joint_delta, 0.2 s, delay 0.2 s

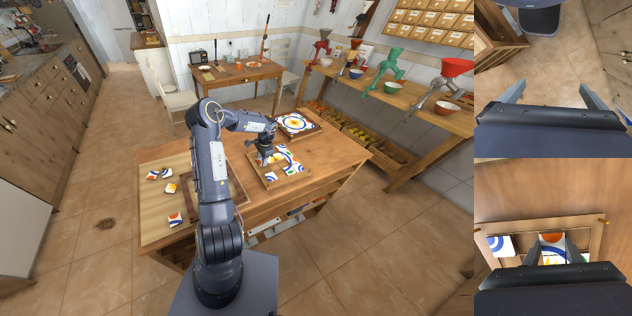R joints 60 34 -64 88 44 62 15, -30 -659 42, 0 0 -100, 55 -84 0, 48. L joints -22 10 -1 83 -19 94 21, 405 183 324, 0 0 -100, 0 100 0, 110. Torso joints 513. Base. Head -79 47. Camera -13 -80 666, 13 -67 -73, -98 -20 0

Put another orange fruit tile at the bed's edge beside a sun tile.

R502501502500501498496515 B500500500
